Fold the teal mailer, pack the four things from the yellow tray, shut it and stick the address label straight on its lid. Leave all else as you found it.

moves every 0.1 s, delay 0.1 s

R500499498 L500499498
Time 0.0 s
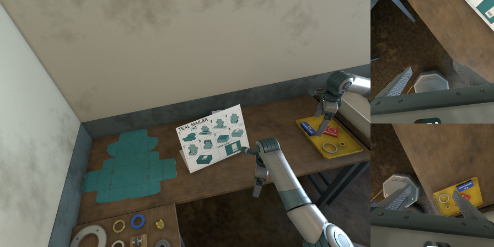C544 R647702436500600500536500593128e720674450 L561727376500600500536500593128e585674295

R500497498 L500497498
R500491498e499493501 L500492498e502495502
R500483499e499485501 L500484499e502487502
R499475499e499477501 L500475498e502479502
R500469498e498472501 L500469498e504475502
R500467498e497471501 L499467498e505473502
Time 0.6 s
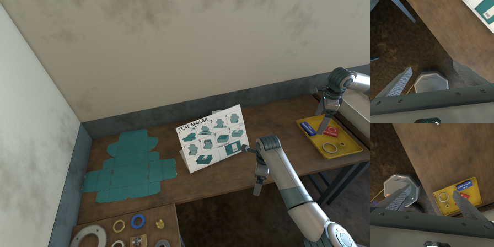C544 R646696436500600500536500593128e720667450 L561721376500600500536500593128e585667295

R500468498e498472501 L500468499e504474503
R500470498e498472501 L500470498e503474503
R500472499e499472501 L500472498e502475502
R500472499e499473501 L500472498e502475502
R499473498e499474501 L500473498e502475502
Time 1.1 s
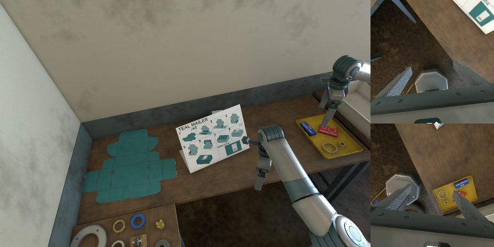C544 R647685436500600500536500593128e720657450 L561709376500600500536500593128e585658295

R499472498e499474501 L500472498e503475502
R500473498e499474501 L500473498e502476502
R500473498e499474501 L500474498e502476503
R500477498e501476501 L500478498e500478503
R500484498e501483502 L500484499e500484503
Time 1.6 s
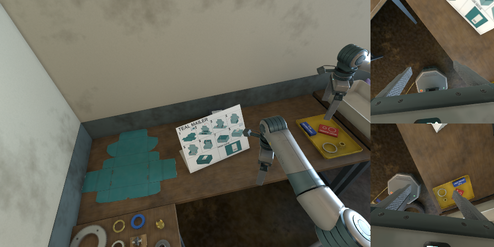C544 R647673436500600500536500593128e720646450 L561698376500600500536500593128e585646295

Re500491502 Le501492502
R500497499 L499497499
hold
hold
hold
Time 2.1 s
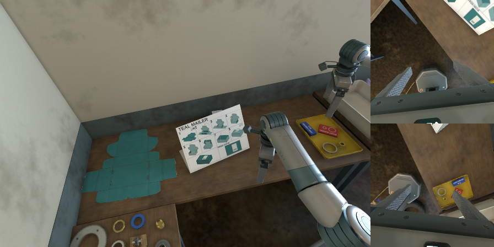C544 R647670437500600500536500593128e720642450 L561695376500600500536500593128e585642295

E501501
E515507
E543521
L500499498 E577538
E608553
E627563
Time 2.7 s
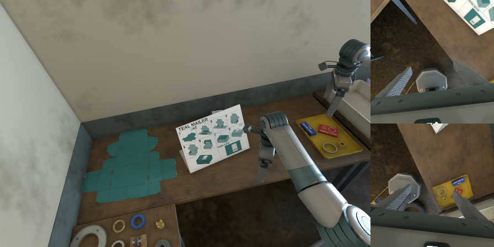C544 R647670437500600500536500593128e720642450 L561694376500600500536500593128e585641295

E632565
E621560
E595547
E560530
hold
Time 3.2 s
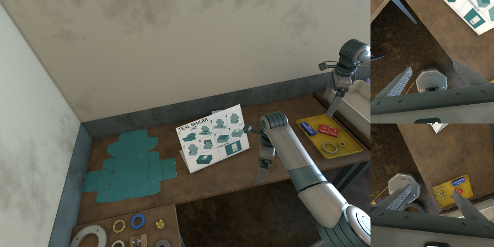C544 R647670436500600500536500593128e720642450 L561694376500600500536500593128e585641295

hold
hold
hold
hold
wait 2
B502502498
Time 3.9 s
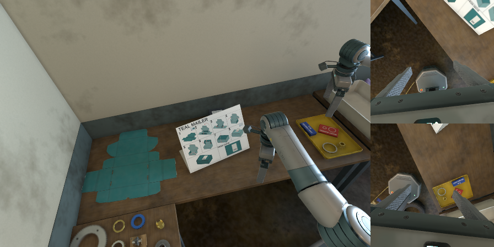C544 R647670436500600500536500593128e720642450 L561694376500600500536500593128e585641295

B505506493
B510511488
B515516483
B519521478
B523525472
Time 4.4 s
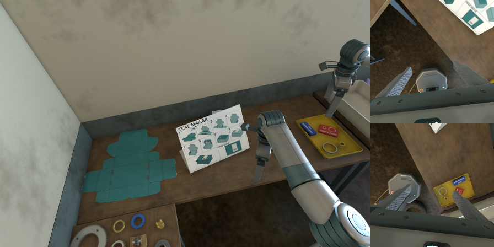C544 R646670435500600500540500591128e720641445 L557694379500600500540500591128e577642297

B527528468
B530532464
B534536460
B537539455
B541542452
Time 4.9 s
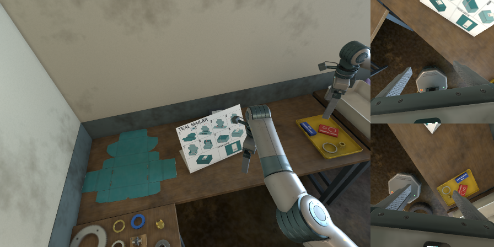C544 R644670432500600500552500586128e719642435 L549694388500600500552500586128e561642303

B543544450
B546546447
B547548444
B549550442
B550551442
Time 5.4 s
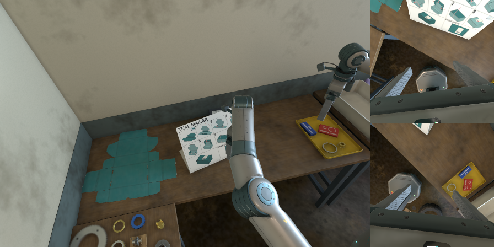C544 R641670428500600500569500572128e714642412 L538694405500600500569500572128e528642322

B551552441
B551552440
B552551440
R499499499 B551551441
B550550442
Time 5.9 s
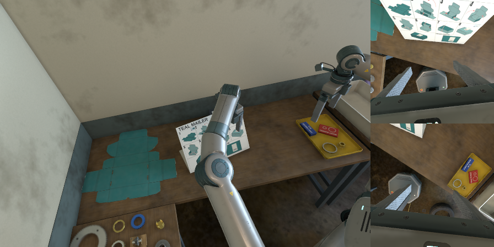C544 R636669425500600500583500556128e706642396 L531694424500600500582500557128e507642341

B548549443
B547548445
B544546448
B542543451
B539540454
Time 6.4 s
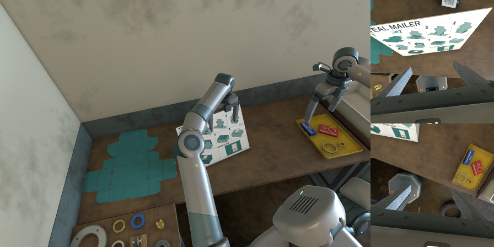C544 R631670422500600500592500538128e693642380 L528694443500600500592500538128e487641368

B536538457
B533534461
B529531465
B525527470
B521523475
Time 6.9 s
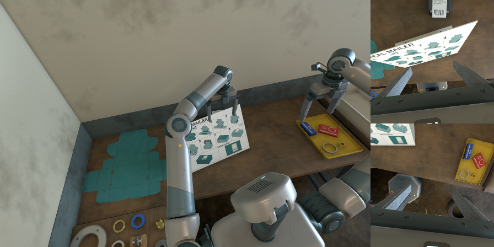C544 R627670422500600500597500523128e680642368 L528694459500600500597500523128e475641393

B517518480
B512513485
B508509490
B504505495
hold
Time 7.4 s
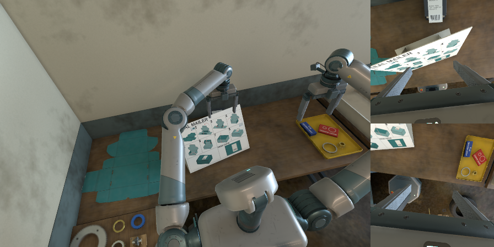C544 R625670422500600500598500518128e676642365 L529694463500600500598500518128e472641401

hold
hold
hold
hold
L486505498501503496494
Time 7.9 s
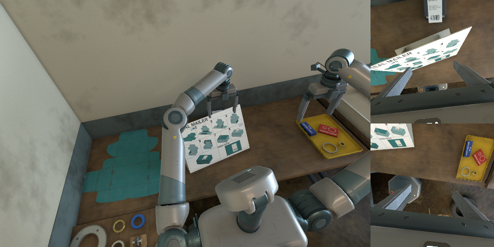C544 R625670421500600500598500518128e675642366 L529694463500600500598500518128e472641401

L473510496503506491485
L459515495504508486500
L451517493505510484492
L447519492505511482500e401513521
L447520490505512482492e400521515
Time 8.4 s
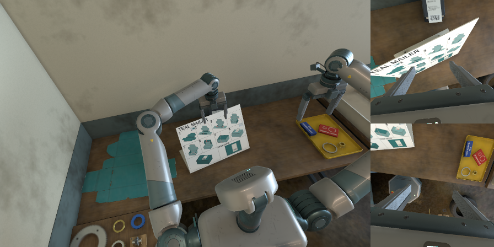C544 R625669421500600500598500518128e675642366 L515701456514598512599485506105e438642396

L446520490505512481500e401528509
L445521490505512481491e403535503
L444521491504512481500e405541496
L444520491504512482492e408545489
L444520491505512482500e410549481
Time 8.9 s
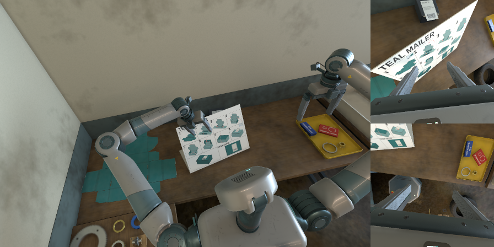C544 R625670421500600500598500518128e676642366 L496710443538589525592465484080e399656379

L444520490505512482492e415551474
L444520490505512481500e418553466
L444520490505512481491e423553459
L448521493506512481500e431550455
L453521497506512482494
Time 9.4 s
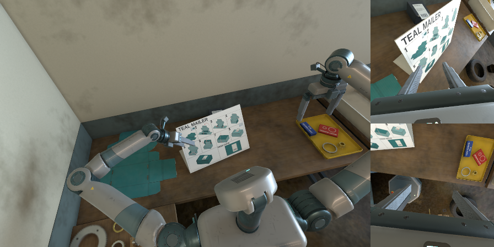C544 R625669421500600500598500518128e676642366 L478718431559574531580452463063e377674357

L464521503506512482500
L475520507505512482495
L485519511506512481500
L492517513506512481496
L497517515506512481500
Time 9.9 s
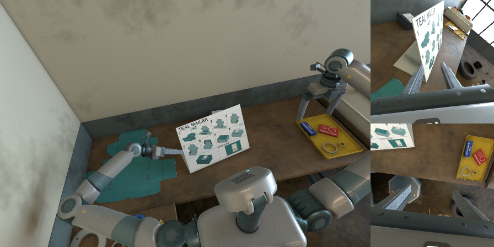C544 R625669421500600500598500518128e676642366 L466728429580551530557446439048e367695336

L501516516506512482496
L504516518506511482500
L507515519506510482500
L506512515505508486500
hold
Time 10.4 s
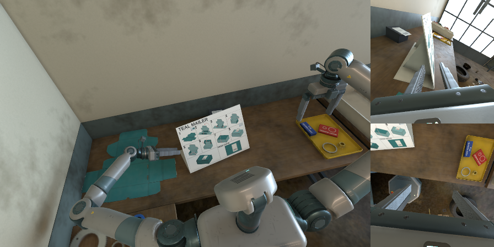C544 R625669421500600500598500518128e676642366 L464735436593529523535449422044e371711341

hold
hold
hold
hold
hold
hold
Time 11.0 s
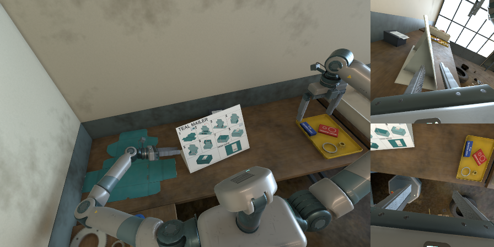C544 R625669421500600500598500518128e676642366 L464735437594527522533450420044e372712342

hold
L499498498
hold
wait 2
L511502497500500500495
L522505495
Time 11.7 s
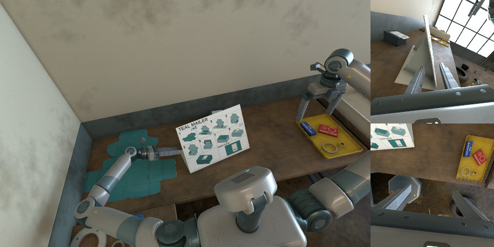C544 R625669421500600500598500518128e676642366 L464735437594527522533450420044e371712342

L534509492500500500494
L538510492
L536509492500500500497
L528507494
L517504496
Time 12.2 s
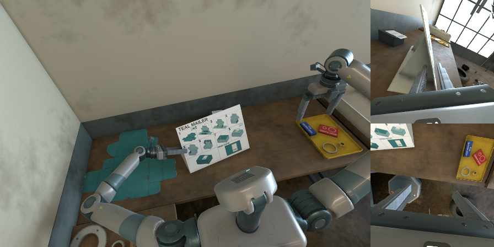C544 R625670421500600500598500518128e676642366 L477739440594527522533450420030e376717350

hold
hold
L499499499500500500493
L499499499
L499499499500500500493
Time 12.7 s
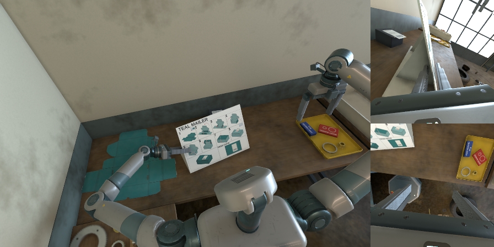C544 R625669421500600500598500518128e676642366 L481740441594527522533450420023e377717351

hold
L500499499500500500494
hold
L500499499500500500497
hold
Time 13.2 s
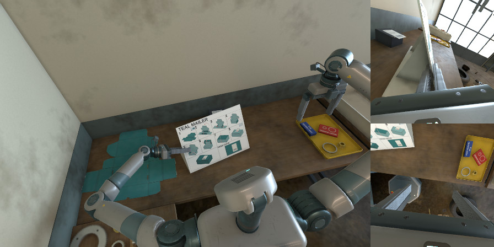C544 R625669421500600500598500518128e676642366 L481740441594527522533450420010e377717351

L499499499501500500497
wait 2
L499499499500500500504
L500499499
L508499499e506497506
L516499499
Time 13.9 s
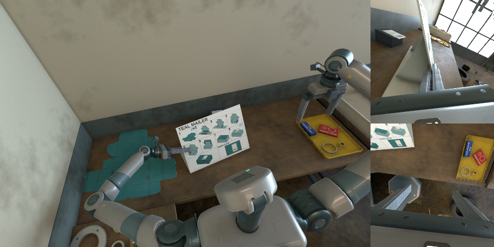C544 R625670421500600500598500518128e676642366 L481739441594527522533450420003e377717351

L523499498
L525498498
L519498498
hold
L503498499
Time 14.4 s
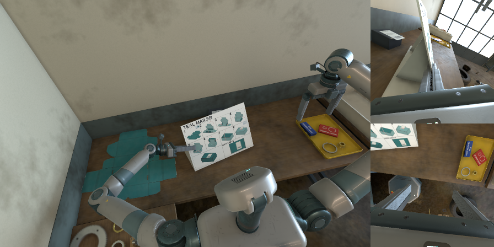C544 R625670422500600500598500518128e675642366 L489740444593528522534450420003e380717357

hold
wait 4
L499497499
hold
hold
hold
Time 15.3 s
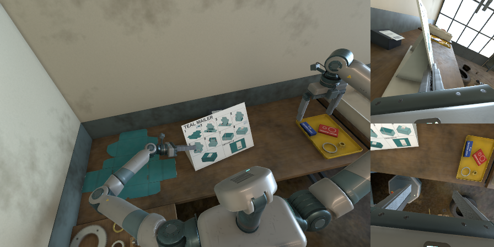C544 R625670421500600500598500518128e676642366 L489739444593528522534450420003e380716358

hold
L509499500
L520499501500501499500
L533498502500502499500
L542498503e537504521
L548498503500502498500e542504522
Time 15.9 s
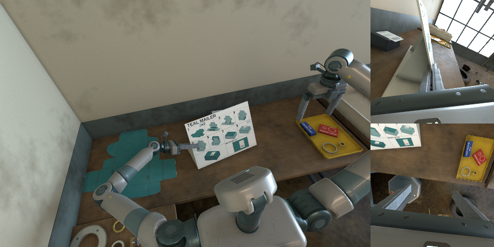C544 R625669421500600500598500518128e675642366 L495739448594528521533450420003e383717362

L551498503500503498500
L551497503500503499500
L551498504500503499500
L551498504500503499500e552504517
L551498504e553504515
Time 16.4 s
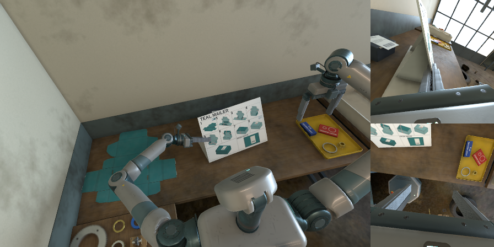C544 R625670421500600500598500518128e675642366 L514739459595528517529450419003e397718378

L551498503500502499500e553503513
L551498503500503499500e555504510
L551498503500503498500e556504508
L551498504500503498500
L551498504500502499500
